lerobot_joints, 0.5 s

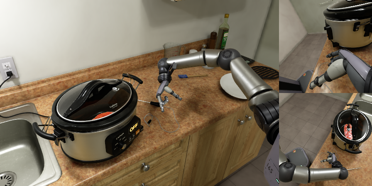R joints 156 66 -10 68 -7 -92 -35, 365 -399 1020, -55 64 -54, 84 45 -32, 61, tips 13 -11 103, 13 89 104, 5 36 63, -9 34 56. Torso joints 767. Camera 539 401 1597, -3 -84 -54, -100 3 1
{"j1.pos": 155.8, "j2.pos": 65.9, "j3.pos": -9.9, "j4.pos": 67.5, "j5.pos": -6.9, "j6.pos": -92.2, "j7.pos": -35.0, "grip.pos": 75, "thumb_x.pos": 12.7, "thumb_y.pos": -10.6, "thumb_z.pos": 103.2, "index_x.pos": 12.9, "index_y.pos": 88.8, "index_z.pos": 103.9, "middle_x.pos": 4.7, "middle_y.pos": 36.3, "middle_z.pos": 62.8, "ring_x.pos": -8.5, "ring_y.pos": 33.8, "ring_z.pos": 55.7, "t1.pos": 766.8}

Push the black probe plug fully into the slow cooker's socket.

{"j1.pos": 158.8, "j2.pos": 88.7, "j3.pos": 10.4, "j4.pos": 64.8, "j5.pos": -25.6, "j6.pos": -87.0, "j7.pos": -23.5, "grip.pos": 75, "thumb_x.pos": 12.5, "thumb_y.pos": -10.3, "thumb_z.pos": 103.3, "index_x.pos": 12.8, "index_y.pos": 88.9, "index_z.pos": 104.2, "middle_x.pos": 4.7, "middle_y.pos": 36.3, "middle_z.pos": 62.7, "ring_x.pos": -8.6, "ring_y.pos": 33.4, "ring_z.pos": 55.5, "t1.pos": 766.8}
